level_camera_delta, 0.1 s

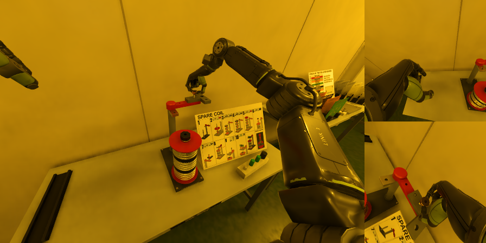R 65 224 587, 0 100 0, -80 0 60, 11, tips 17 28 107, 17 64 108, 6 45 63, -10 43 56, -22 42 51. L -227 38 181, 19 93 32, 75 8 -66, 29, tips 15 -16 125, 15 -77 125, 6 -43 74, -10 -41 66, -21 -39 60. Base. Head -23 34. Camera 587, 0 56 83, 100 0 0

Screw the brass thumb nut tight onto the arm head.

R499504499500500500489t500507496i501493497m500500500r500500500l501500500 L500500500500500500501t500500500i500500500m500500500r500500500l500500499 B500500500
